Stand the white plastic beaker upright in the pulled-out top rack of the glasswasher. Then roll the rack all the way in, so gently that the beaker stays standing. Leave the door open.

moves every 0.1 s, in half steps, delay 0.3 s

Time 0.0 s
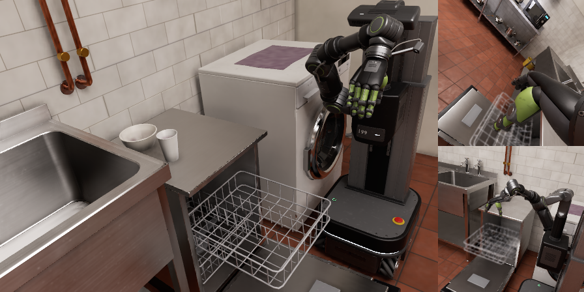C530 R594608466500600500437500422084t516498613i525600610m507602614r489602610l471598591e581599551

hold
R502496501
R502486501e500488500
R503472500e500474500
R501460498e500458500
R501450498e501452498
R500440500e507448498
R502442501e504450498
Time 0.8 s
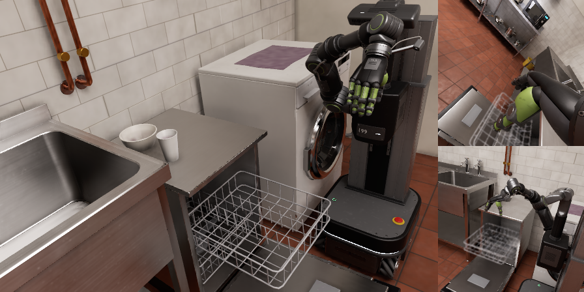C530 R594606466500600500437500422084t516498613i525600610m507602614r489602610l471598591e581596551

R502446501e503452500
R502454501e498454499
R500454500e500454500
R502454501e500454500
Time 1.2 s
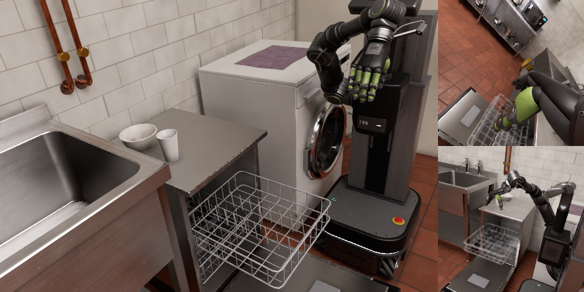C530 R594595466500600500437500422084t516498613i525600610m507602614r489602610l471598591e582587550

R500454500e500454500
R503454500e500454500
R501456498e498454499
R503454500e500454500
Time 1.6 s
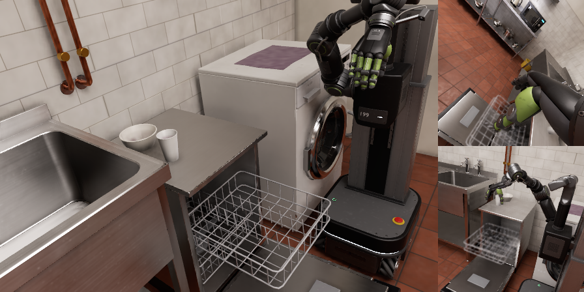C530 R594586466500600500437500422084t516498613i525600610m507602614r489602610l471598591e582578550

R502452501e500454500
R502454501e499454502
R502454501e500454500
R500458500e497456500
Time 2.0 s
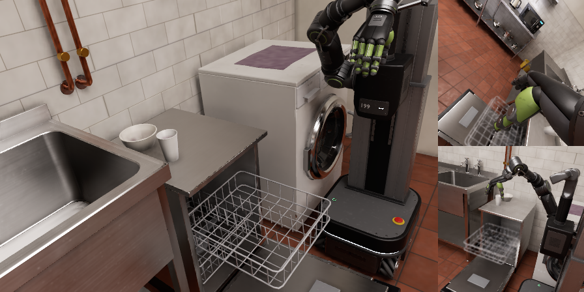C530 R594578466500600500437500422084t516498613i525600610m507602614r489602610l471598591e582569550

R500464500e493456502
R501478498e492468504
hold
hold
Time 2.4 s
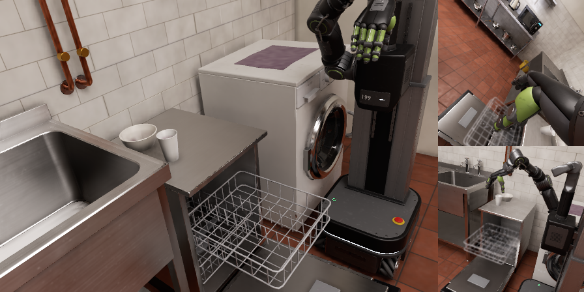C530 R594569466500600500437500422084t516498613i525600610m507602614r489602610l471598591e582561550

R502498501
hold
hold
R476504511496508499500
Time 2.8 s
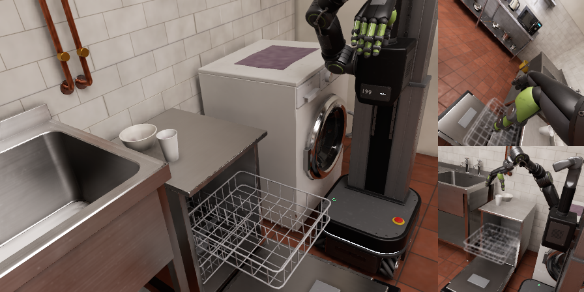C530 R594566466500600500437500422084t516498613i525600610m507602614r489602610l471598591e581557551

R447514522491516498500
R416522535486524499500
R402528542486528499500
R394530546483532499500
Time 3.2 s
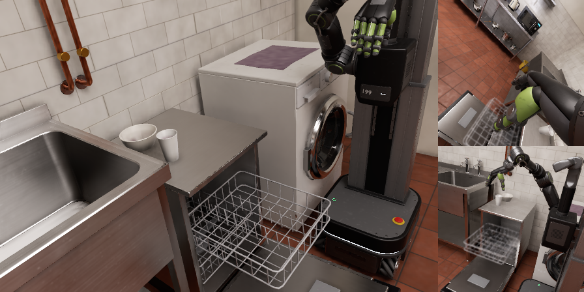C530 R593567466500600499436500423084t516498613i525600610m507602614r489602610l471598591e580557552

R391534546484532498500
R393534545483532499500
R393536545484532498500
R393536545483534499500
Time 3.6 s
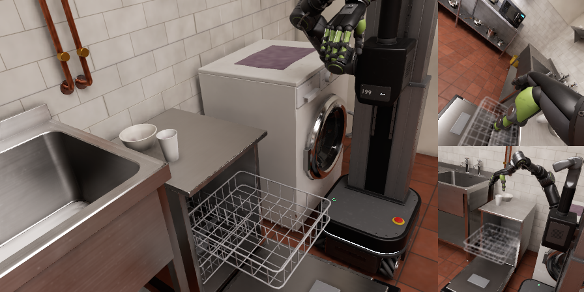C530 R575572474500599489423493436084t516498613i525600610m507602614r489602610l471598591e569559564

R393536545483534499500
R393538545483534499500
R393540545484534498500
R393540545483534499500
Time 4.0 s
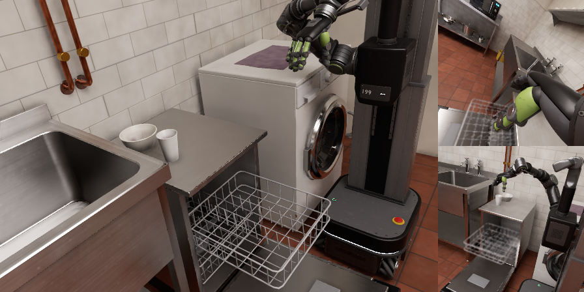C530 R554579482498597478411488455084t516498613i525600610m507602614r489602610l471598591e560566576

R394540543483534499500
R397542543483532499500
R395544544484532498500
R395544544483530499500
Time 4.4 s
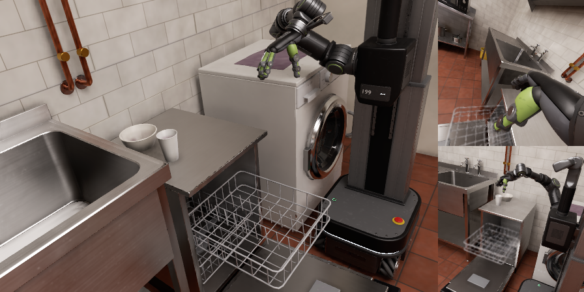C530 R533586491493594468404485477084t516498613i525600610m507602614r489602610l471598591e554574586

R394544543483532499500
R398546541483532499500
R398546541484532498500
R397548543484530498500
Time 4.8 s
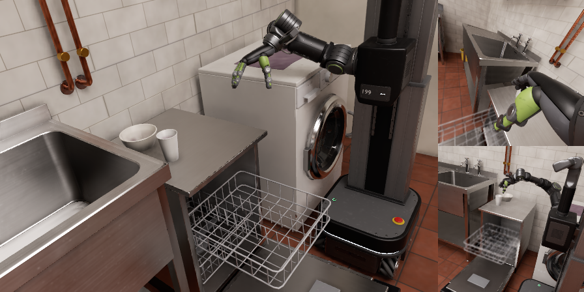C530 R512595499487590459401485500084t516498613i525600610m507602614r489602610l471598591e552583594

R397546543484530500500
R397548543484532500500
R401548541483532499500
R399550543483532499500
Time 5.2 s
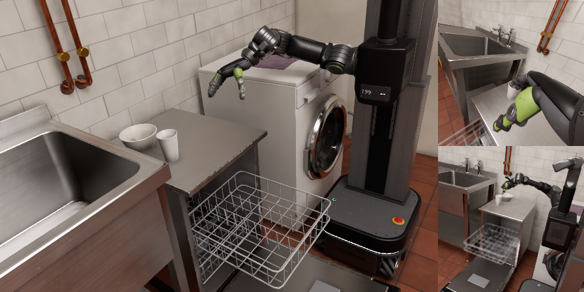C530 R492604507479586453403488521084t516498613i525600610m507602614r489602610l471598591e550589597

R401550541483530499500
R403548538484530500500
R410546536486528499500
R426536528487524500500
